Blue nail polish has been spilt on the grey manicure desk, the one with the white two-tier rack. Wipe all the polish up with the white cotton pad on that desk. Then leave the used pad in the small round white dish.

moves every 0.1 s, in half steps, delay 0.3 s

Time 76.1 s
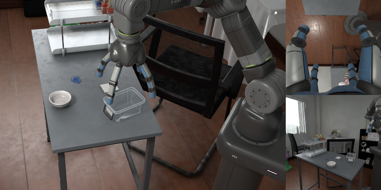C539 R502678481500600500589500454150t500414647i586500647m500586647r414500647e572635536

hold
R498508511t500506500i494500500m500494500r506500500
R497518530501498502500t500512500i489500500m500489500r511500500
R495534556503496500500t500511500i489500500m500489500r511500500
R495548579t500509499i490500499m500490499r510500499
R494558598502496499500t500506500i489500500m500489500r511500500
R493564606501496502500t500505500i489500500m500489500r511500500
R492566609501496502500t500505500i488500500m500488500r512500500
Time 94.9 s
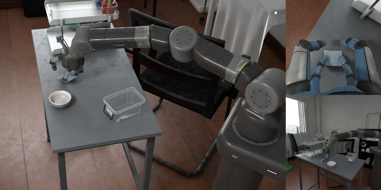C539 R436756593460585534592537514057t500463647i537500647m500536647r462499647e550689554

R522506526498500497500
R522506526498500497500m501505501
R524506525496500495500
R523508517495500494500
R524508509494500492500m500505501
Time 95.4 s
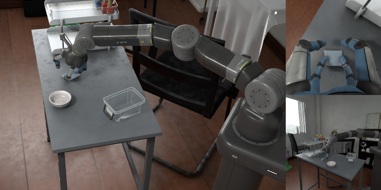C539 R440756597462586533592536513057t500463647i537500647m500536647r462500647e552689557

R522508496493500490500
R521508484492500489500
R519506478492500489500
R518506474492500489500m497505501r497503501
R518508474492500489500
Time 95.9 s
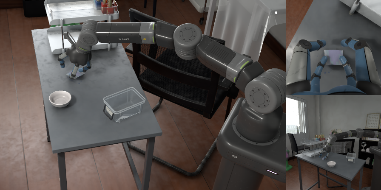C539 R444756599466589529594532512058t500463647i537500647m502537647r463500646e554689559

R519508476492500489500
R519508476489500488500m496504501r496501501
R519508476489500488500e496494495
R520508477490500490500
R520508477492500489500m496504501
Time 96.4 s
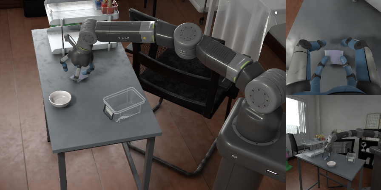C539 R448757595473593524596525510059t500463647i537500647m502538647r464501646e554689559

R522508476490500490500r496500502
R521510474489500488500m496504501
R522510476489500488500r495500502
R520510477490500487500r495501501
R520510477492500489500
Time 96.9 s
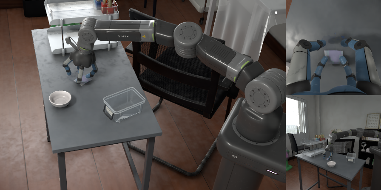C539 R452757591479596518598519509059t500463647i537500647m501538647r463501646e554687558

R519510478493500490500
R515508484
R509508488495500496500
Rr495502500
Rm498504501
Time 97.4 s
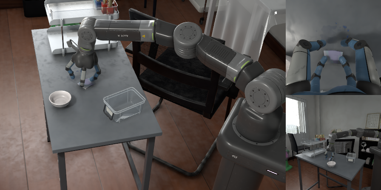C539 R456758586487598512599512508059t500463647i537500647m499538647r463500647e553687558

hold
Rm498504501
R501506502r498501501
R505506514500500500500m499504501
R512506529r499501501
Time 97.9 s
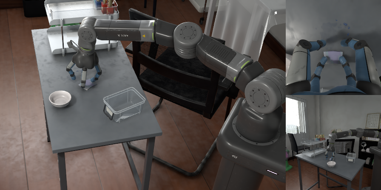C539 R457758585488599510599511508059t500463647i537500647m499538647r461501647e553688558

R518508544504502502500
R521508554r502500500
R521506557505500504500m502504501
R515506559506500505500m503503501r503501500
R506506561510500510500r503501500
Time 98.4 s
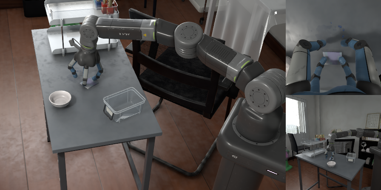C539 R459758590488599511599512507059t500463647i537500647m497538647r459500647e554688559

R497504555511500512500m504503501r503501500
R489504546511500512500r503501500
R488504534511500512500m504503501
R488506524r502501500
R489506516506500508500
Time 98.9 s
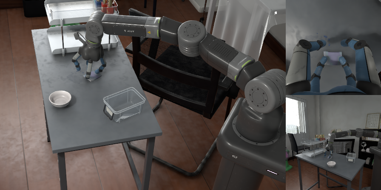C539 R460757601482597515598517508059t500463647i537500647m498538647r462500647e557688563

R490506510505500506500r501500500
R492506509505500506500m502501501
R492506509505500506500r500499500
R490506510505500506500
R490506507505500506500m501501500r499499500
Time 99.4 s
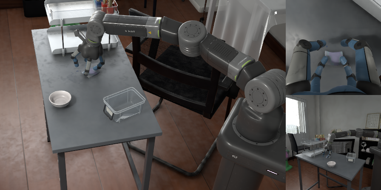C539 R457757606477595520597521509060t500463647i537500647m501539647r464501647e558689564

R490506507r499499500
R490504507505498506500m500501500r498499500
R489504508m499500501r498499500
R490504507504500505500
R489504506504500505500r498499501
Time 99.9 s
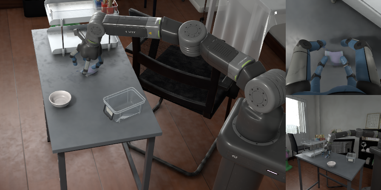C539 R456757607474594523597524509060t500463647i537500647m502538646r464500646e558689564

R489504506504500505500m499500501
R489504506505500506500r498499501
R489504506505500506500
R488506504e499496498
R488506504504500505500m499501501
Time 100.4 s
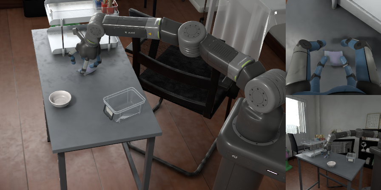C539 R454756608471593525596527510059t500463647i537500647m501538647r463500646e558689564

R487504502504500505500
R488504501505500506500r498500501
R487506500505500506500m498501500
R489506498504500505500r498501500
R488506497504500505500
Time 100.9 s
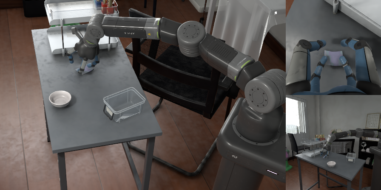C539 R451756610468591528595530511059t500463647i537500647m501538647r463499647e557689563

R486506495
R488506494502500503500
R487506492502500503500r497500501
R487506492502500503500
R487506492502500503500
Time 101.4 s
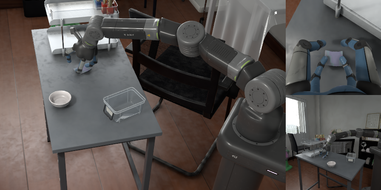C539 R449756609466589530594532512059t500463647i537500647m500538646r463500646e557689563

R488506491
R488504491501500504500r496499502
R487504490501500504500
R488504491501500504500m498500501
R488506491502500503500
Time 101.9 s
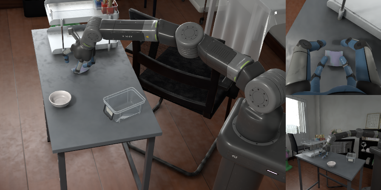C539 R447756608464588532593533513059t500463647i537500647m500538646r463501646e556689561

hold
hold
R498506497m497500500
Rr495499501
hold
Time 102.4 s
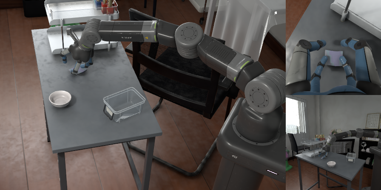C539 R445756607462587533593535513059t500463647i537500647m500537647r463500647e555689561

hold
R495506494m498501500r495500501
R490506487
R486506481501500502500
R485506476
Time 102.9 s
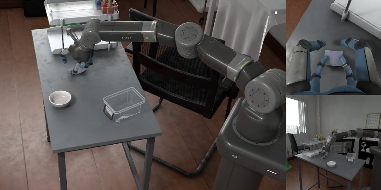C539 R445756607462586533593535513058t500463647i537500647m500537647r463499647e555689561

R485506476502500503500r494501501
R485506476
R483506478
R483506478501500502500m498502500
R483506478r494501501
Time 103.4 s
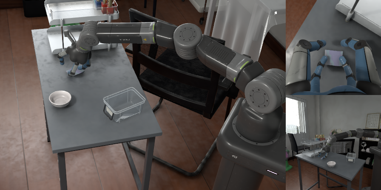C539 R442756604461586534592536514058t500463647i537500647m500537646r463499647e554689559

R485506476
R484506472500500503500
R485506466
R493506460496500498500r493500501
R503506460494500492500m498501501
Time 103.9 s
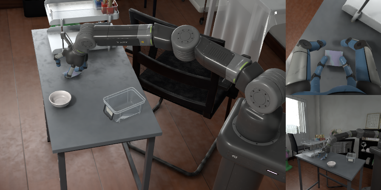C539 R439756600461585535592537514059t500463647i537500647m500538646r463500646e552690557

R515508464489500488500
R523508467486500485500
R528508474485500484500r494502501
R531508474485500484500r495503501
R532508476486500485500
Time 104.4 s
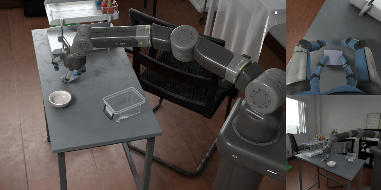C539 R439756593463588532593534513058t500463647i537500647m500537646r462498646e551689556

R532508476486500485500m499503501r496504501
R532510476487500482500m499504501e500494500
R533510475487500482500
R532510473487500482500r497504501
R533510475485500484500
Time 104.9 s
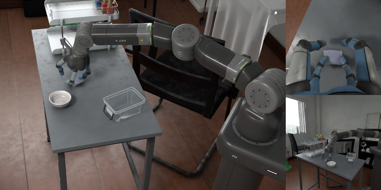C539 R445757588473594523596525510057t500463647i537500647m500536646r461499646e552688556

R532510476486500485500m499505501
R529510478488500487500
R521508484r497503501
R512508489495500494500r497502501
Rm498505501
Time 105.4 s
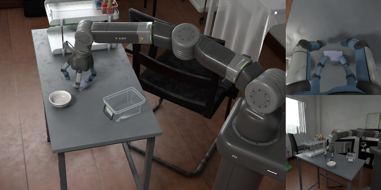C539 R452757583484598514599515508058t500463647i537500647m500536646r462501646e552688556

Rr498501501
hold
hold
R502498499499500498500t500505500i495500500m499497501r503500501
R503490498498500497500m499496500r505499500
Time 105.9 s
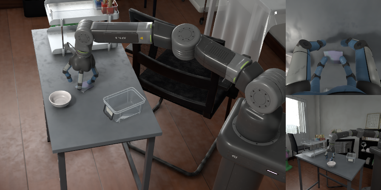C539 R454758581487599511599512507059t500463647i537500647m500537646r462501647e552688556

R510488490494500492500t500505500i495500500m500495500r506499500
R518490481489500488500t500504500i495500500m500494500r507499500
R525498476486500485500t500504499i494500498m500494498r506500498
R525508476486500485500t500512496i483500494m500483494r517500494
R518516484492500489500t500502499i497500499m500496499r504500499
